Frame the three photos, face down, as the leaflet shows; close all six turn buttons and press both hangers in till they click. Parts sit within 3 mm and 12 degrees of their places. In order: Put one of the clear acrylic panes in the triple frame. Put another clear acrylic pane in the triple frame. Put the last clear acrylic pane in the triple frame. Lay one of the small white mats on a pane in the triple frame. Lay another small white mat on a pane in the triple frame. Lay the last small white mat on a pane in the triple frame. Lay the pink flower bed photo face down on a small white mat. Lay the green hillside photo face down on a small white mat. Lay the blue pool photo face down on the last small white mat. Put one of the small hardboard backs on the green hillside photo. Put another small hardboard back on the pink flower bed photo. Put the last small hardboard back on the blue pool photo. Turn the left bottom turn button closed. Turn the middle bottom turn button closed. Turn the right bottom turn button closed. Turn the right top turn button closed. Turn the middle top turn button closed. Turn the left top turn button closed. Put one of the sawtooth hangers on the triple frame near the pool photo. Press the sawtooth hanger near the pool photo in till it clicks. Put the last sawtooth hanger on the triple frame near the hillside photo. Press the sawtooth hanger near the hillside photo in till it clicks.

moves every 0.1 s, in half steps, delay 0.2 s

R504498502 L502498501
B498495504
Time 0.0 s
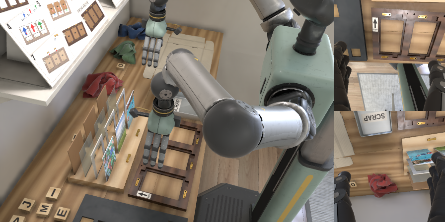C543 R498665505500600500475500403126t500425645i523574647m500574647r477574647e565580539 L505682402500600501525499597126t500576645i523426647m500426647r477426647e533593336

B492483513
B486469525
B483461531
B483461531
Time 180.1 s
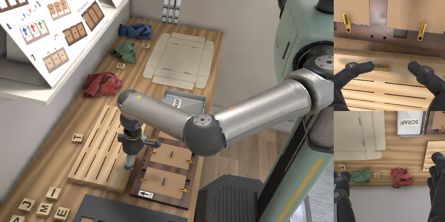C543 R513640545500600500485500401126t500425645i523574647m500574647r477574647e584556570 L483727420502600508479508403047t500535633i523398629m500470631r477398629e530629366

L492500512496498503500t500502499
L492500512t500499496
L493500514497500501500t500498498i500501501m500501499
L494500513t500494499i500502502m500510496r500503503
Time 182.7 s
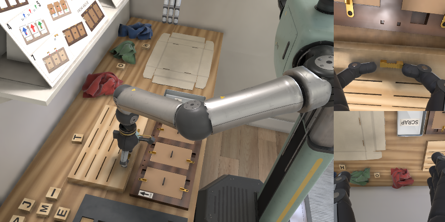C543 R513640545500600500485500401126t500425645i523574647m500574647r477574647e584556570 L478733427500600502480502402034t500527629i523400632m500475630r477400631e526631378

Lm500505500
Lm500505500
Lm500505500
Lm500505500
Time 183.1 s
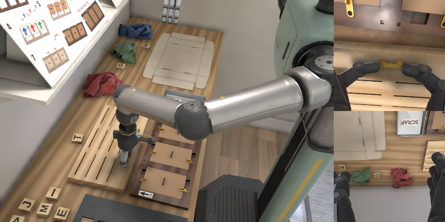C543 R513640545500600500485500401126t500425645i523574647m500574647r477574647e584556570 L478733427500600502480502402031t500529629i523400632m500480630r477400631e526631378

Lt500496499m500502499r500498498
Lt500493499i500500499m500504498r500501500
Lt500493498i500502502m500504497r500502502
L503492499t500492498i500504503m500507496r500504503
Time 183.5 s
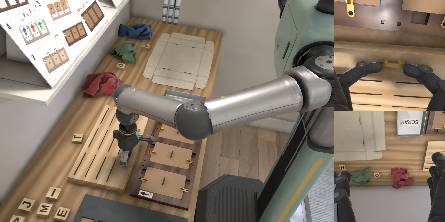C543 R513640545500600500485500401126t500425645i523574647m500574647r477574647e584556570 L478732427500600502480502402029t500529629i523400632m500482631r477400632e526631378

L503484499i500504503m500509496r500503503
L503478499t500492497i500504503m500511495r500504503
L503478499i500506504r500503502
L503486499i500507504m500512494r500503502
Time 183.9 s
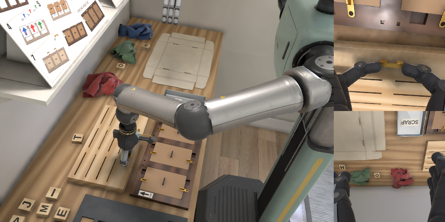C543 R513640545500600500485500401126t500425645i523574647m500574647r477574647e584556570 L478730427500600502480502402029t500528629i523405636m500481631r477406637e526630377

Li500506504r500504503
Li500506504r500505503
Li500507504
L504498500i500504502r500502501
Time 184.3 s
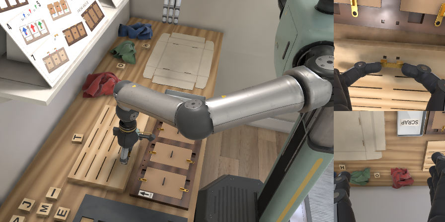C543 R513640545500600500485500401126t500425645i523574647m500574647r477574647e584556570 L478728427500600502480502402029t500528629i523412640m500481631r477410639e526629377

L521498497r500503501
L540500495499502502500i500502501r500503502
L560504491
L566508492500504500500i500503501r500504502
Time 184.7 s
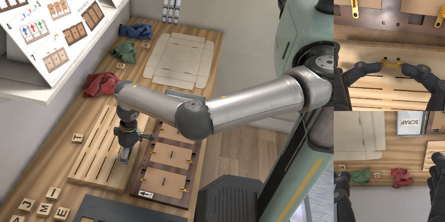C543 R513640545500600500485500401126t500425645i523574647m500574647r477574647e584556570 L481728427500600502480502402029t500528629i523417643m500481631r477414642e527629373

L552512494r500501501
L528512498
L512508499i500502501r500501500
Li500502501r500497498
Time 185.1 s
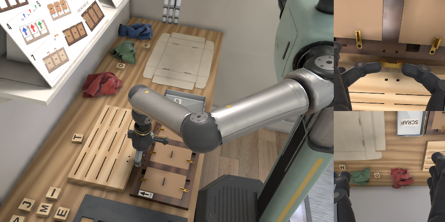C543 R514640544500600500485500401126t500425645i523574647m500574647r477574647e584556570 L492731425499600502478502402029t500528629i523420644m500481631r477417643e530631367

hold
Lr500500499
Lr500501500
L503504499498500499500
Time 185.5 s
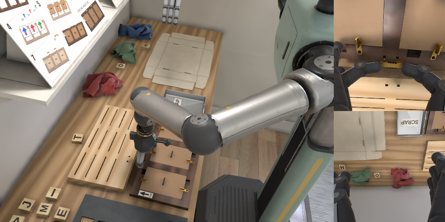C543 R513640545500600500485500401126t500425645i523574647m500574647r477574647e584556570 L492732425500600502478502402029t500528629i523422645m500481631r477414642e530632367

L502510501499500497500r500504502
L502512501503500499500
L503512499505500498500
L504512497507500499500
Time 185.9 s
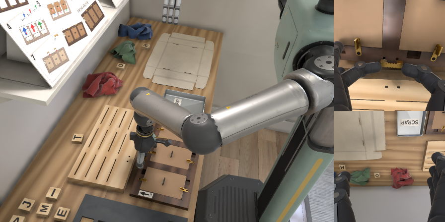C543 R513640545500600500485500401126t500425645i523574647m500574647r477574647e584556570 L492733426501600502478502402029t500528629i523422645m500481631r477418643e530633368

L501508498507500499500r500502501
L501504498
hold
L503500499
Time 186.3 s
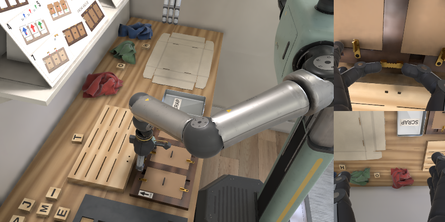C543 R513640545500600500485500401126t500425645i523574647m500574647r477574647e584556570 L492735426502600506478507403029t500527629i523422645m500481631r477421645e531634367

hold
Lt500494498m500509496
Lt500498500m500503499
Lt500501500m500499500
hold
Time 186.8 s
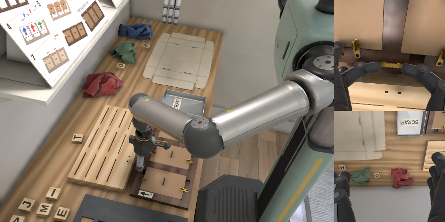C543 R513640545500600500485500401126t500425645i523574647m500574647r477574647e584556570 L492735426502600506478506403029t500527629i523422645m500481631r477421645e531634367

Lt500502500m500499500
Lt500502500m500498500
Lt500504500m500496500
Lt500506500i500495497m500491500r500492496
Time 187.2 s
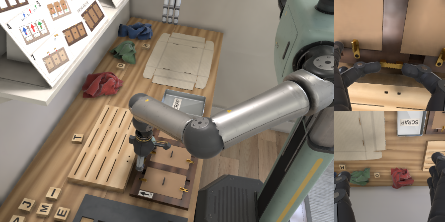C543 R513640545500600500485500401126t500425645i523574647m500574647r477574647e584556570 L493736425502600506478506403031t500528629i523422645m500480631r477421645e531634367

Lt500508502i500487493m500489499r500486492
Lt500505501i500482489m500492499r500483489
Lt500501500i500486491r500484489
Lt500499499i500488491r500488491
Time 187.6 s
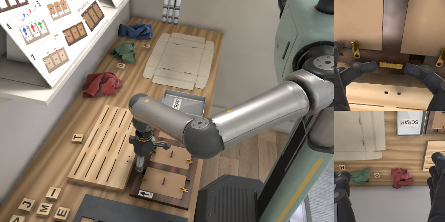C543 R513640545500600500485500401126t500425645i523574647m500574647r477574647e584556570 L493736425502600506478507403045t500534630i523415641m500471631r477413641e531634367

Li500492494
L503492499r500496497
L501486498i500496497
L498484490497506501500
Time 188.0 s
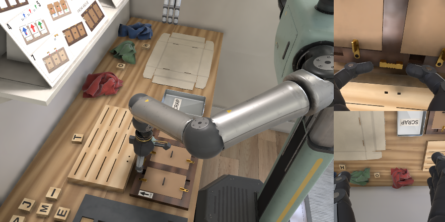C543 R513640545500600500485500401126t500425645i523574647m500574647r477574647e584556570 L493736425502600506478507403048t500534629i523400631m500468630r477399631e531634366

L496486480492512503500
L492494471489516504500
L491504469488518505500r500498498e494488508
L494510475491514505500
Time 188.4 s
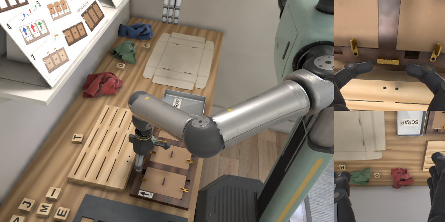C543 R513640545500600500485500401126t500425645i523574647m500574647r477574647e584556570 L492733423501600503472503404048t500534629i523397629m500468630r477399631e530632366

L497514487495508502500
L501518494497504501500
L503516499
L502522496
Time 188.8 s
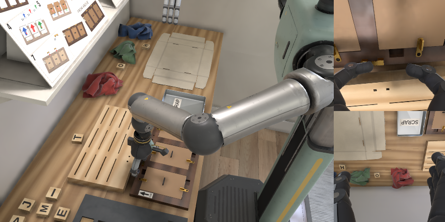C543 R513640545500600500485500401126t500425645i523574647m500574647r477574647e584556570 L490735418499600497464497407047t500534629i523397629m500469629r477399631e530631367

L502526496m500499504
L501526494m500497506
L500526491m500496508
L500526491m500495510
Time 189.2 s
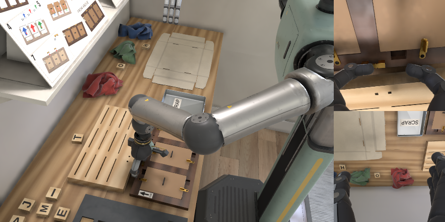C543 R514640545500600500485500401126t500425645i523574647m500574647r477574647e584556570 L490737419498600498463498407045t500534629i523397629m500471625r477399631e530632368

Lm500494511
Lm500493512
hold
Lt500499500m500496510r500498498
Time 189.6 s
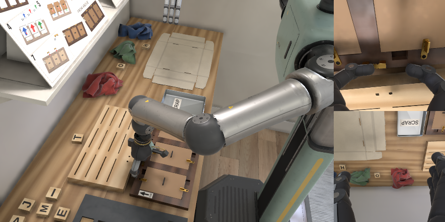C543 R514640545500600500485500401126t500425645i523574647m500574647r477574647e583556570 L490737419499600500463499407045t500534629i523397629m500471625r477399631e530632367

L501522489m500499506
L501516489t500492498i500503503m500508502r500501500
L501506489t500486496i500506505m500518497r500503502
L500494491t500480492i500506505m500527491r500505504
L501478494t500502501i500498498m500495506r500496497
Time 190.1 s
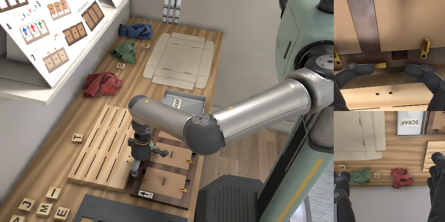C543 R513640545500600500485500401126t500425645i523574647m500574647r477574647e583556570 L490737419499600499463498407036t500529628i523399631m500475625r477402634e530632367

L502464505497498501500i500497497
L501462530500496500500i500495496m500481508r500494495
L498470555502492501500m500491502r500496496
L491482578503490499500i500499499r500496496
